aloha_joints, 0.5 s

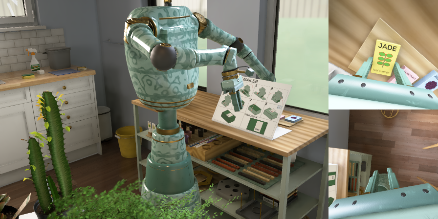R joints 78 38 -90 110 92 -96 98, 451 -138 278, 25 2 -97, 11 -99 0, 25. L joints 44 60 -92 49 118 -49 96, 335 584 24, 0 0 -100, 98 18 0, 58. Torso joints 493. Base. Camera 937 -1294 677, -57 76 -31, 81 58 -4
[0.776, 1.051, -1.611, 0.847, 2.053, -0.856, 1.669, 0.53, 1.358, 0.656, -1.578, 1.923, 1.603, -1.677, 1.710, 0.23, 0.493, 0.000, 0.000, 0.000]

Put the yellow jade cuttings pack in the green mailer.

[0.788, 1.071, -1.615, 0.879, 2.040, -0.861, 1.690, 0.48, 1.358, 0.657, -1.578, 1.924, 1.603, -1.676, 1.709, 0.23, 0.493, 0.000, 0.000, 0.000]
